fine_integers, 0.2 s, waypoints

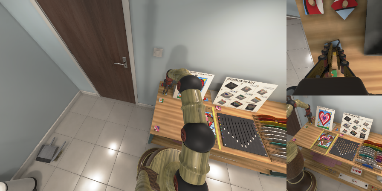R 734 220 22, 0 0 -100, 5 -100 0, 9. Base. Camera 47 221 904, 52 20 -83, 36 -93 0
73440,22028,2152,-31387,-739,66,907,0,0,0

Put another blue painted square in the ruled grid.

73315,21813,4047,-31387,-739,66,0,-1,5,-2
